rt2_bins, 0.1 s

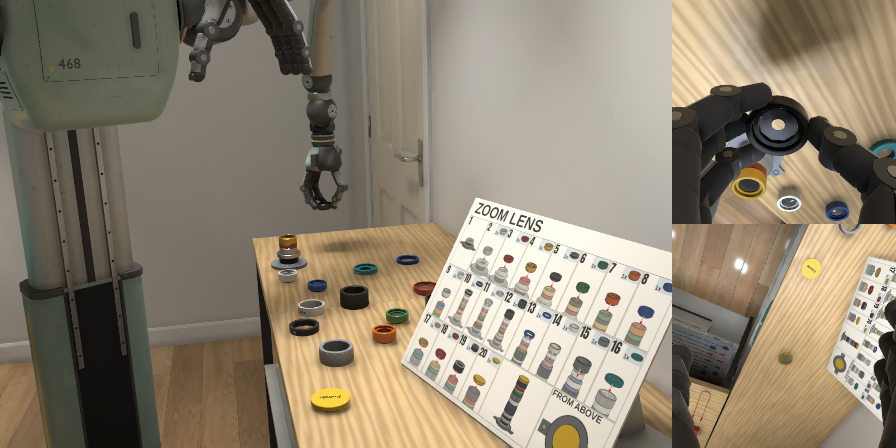R 514 45 1348, 0 0 -100, 0 100 0, 126, tips 0 -75 145, 23 74 147, 0 74 147, -23 74 147. L -82 627 984, 0 -1 -100, 93 36 0, 36, tips 0 23 144, 23 -17 145, 0 -31 147, -23 -20 146. Base. Camera 1298 -455 1363, -76 61 -24, 64 77 -5

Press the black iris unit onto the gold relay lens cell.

0 128 128 128 128 128 128 0 128 128 128 128 128 128 128 128 128 128 128 128 128 128 128 128 128 128 212 128 128 128 128 128 128 128 128 128 128 128 128 128 127 128
